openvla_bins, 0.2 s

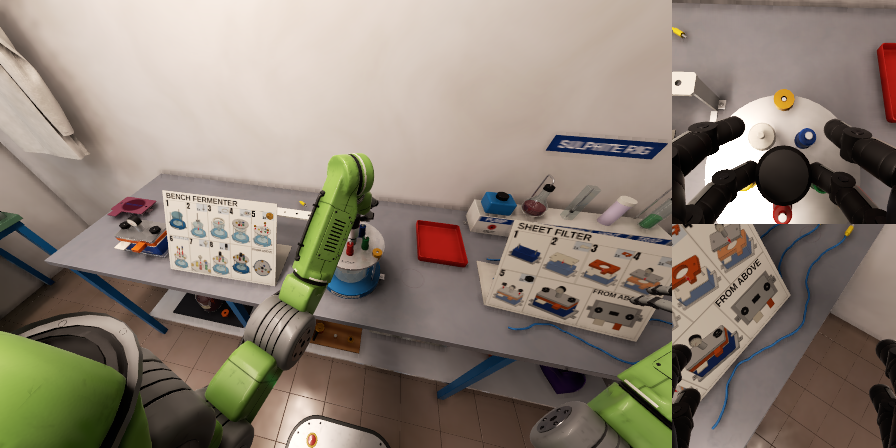R 680 199 440, 53 42 73, 39 65 -65, 126, tips 18 -74 147, 18 74 147, -18 74 147, -18 -74 147. L 54 -37 684, 11 22 97, 98 14 -15, 56, tips 18 36 147, 18 -36 147, -18 -25 147, -18 25 147. Base. Camera 1571, 0 -71 -70

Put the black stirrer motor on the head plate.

128 128 128 128 128 128 255 128 128 128 128 128 128 128 128 128 128 128 128 128 133 132 128 128 128 113 128 128 128 128 128 128 128 128 128 128 128 128 128 128 128
